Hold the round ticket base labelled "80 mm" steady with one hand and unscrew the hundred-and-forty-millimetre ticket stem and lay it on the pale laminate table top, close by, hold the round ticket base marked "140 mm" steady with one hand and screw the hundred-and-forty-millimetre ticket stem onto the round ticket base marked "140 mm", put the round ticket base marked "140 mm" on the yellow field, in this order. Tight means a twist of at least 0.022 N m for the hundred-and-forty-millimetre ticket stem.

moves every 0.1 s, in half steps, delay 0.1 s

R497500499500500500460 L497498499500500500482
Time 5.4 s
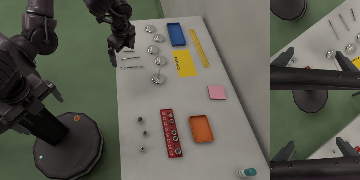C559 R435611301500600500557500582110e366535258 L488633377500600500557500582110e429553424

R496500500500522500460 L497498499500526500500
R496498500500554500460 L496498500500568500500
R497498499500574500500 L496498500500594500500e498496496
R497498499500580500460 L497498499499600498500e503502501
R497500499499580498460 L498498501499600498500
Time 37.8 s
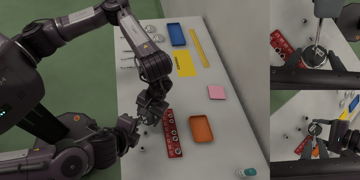C559 R502639303537576553531436571016e401559252 L512662317486597480418500557069e483590395

R497500499532564545500
R497498499537578554500
R496498500538580556500
R496498500538580556500
R496498500538580556500
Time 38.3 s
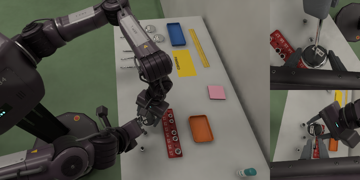C559 R502639303537576553585450512016e401565244 L512662317486597479418501557069e483590395

R496498502538580556500
R497498499538580556500
R497500499538580556500
R497498499538580556500
R496498500538580556500
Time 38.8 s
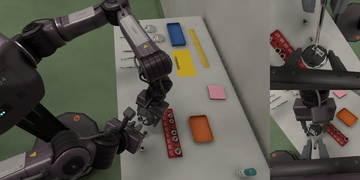C559 R502639303537576553576507435016e403574238 L512662317486597479418501557069e483590395

R496498502538580556500
R497498499538580556500
R497498499538580556500
R496500500538580556500
R496500502538580556500e512528502
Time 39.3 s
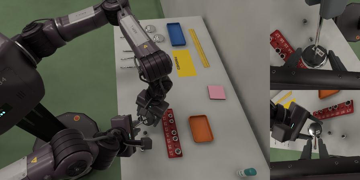C559 R502639303537576553495558419016e405584235 L512662317486597479418501557069e483590395

R496498500538580556500
R496498502538578556500
R497498499538578556500
R496498500538580556500
R496500500536580556500
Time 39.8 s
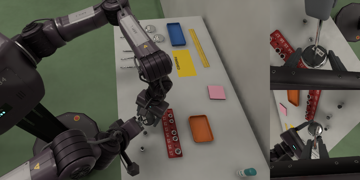C559 R502639303537576553419555478016e408593235 L512662317486597479418501557069e483590395

R496500502538580556500
R496498502538580556500
R496498500538580556500
R496498500538580556500
R497498499538580556500
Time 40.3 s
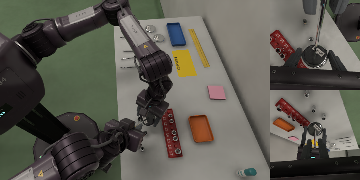C559 R502639303538576552418500558016e410602236 L512662317486597479418501557069e483590395

R498498501538580556500e508510510
R496500502540580555500e504502505 Le501498493
R496498500538580556500e503498503
R496498500537574552500 Le505508491
R496498500522546532500
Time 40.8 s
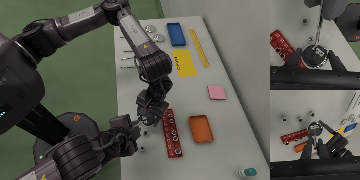C559 R502639304538576552493446584016e411604237 L512662317486597479418501557069e483590395

hold
hold
hold
R496496500502500499484
hold
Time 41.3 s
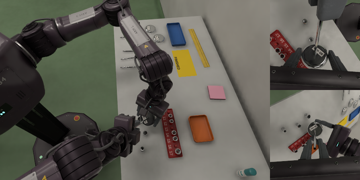C559 R502639304538576553509440580016e411605238 L512662317486597479418501557069e483590395

hold
hold
hold
hold
R496498500496494495500
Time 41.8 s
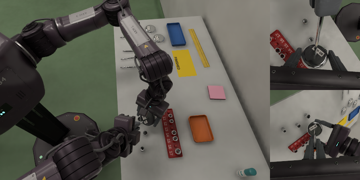C559 R502639304538576553509440580005e411605238 L512662317486597479418501557069e483590395

R496498500483466475500
R496498500468436455500e496472495
R496498500463422446500
R496498500462420444500
R496498500462420444500
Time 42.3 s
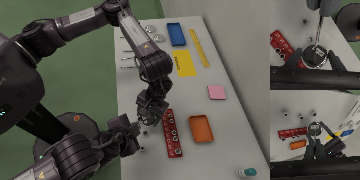C559 R502639304538576553445473579005e409599236 L512662317486597479418501557069e483591395

R497496499462420444500
R496496500461420442500
R496496500461420442500e494462502
R495496498462420444500
R495496498462420444500
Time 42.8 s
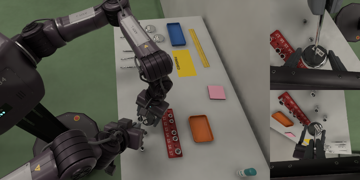C559 R502639304537576553407535515005e407590235 L512662317486597479418501557069e483591395

R497498497461420442500
R497498497461422442500
R497498499461422442500
R496496500462420444500e495460513
R496496500462420444500
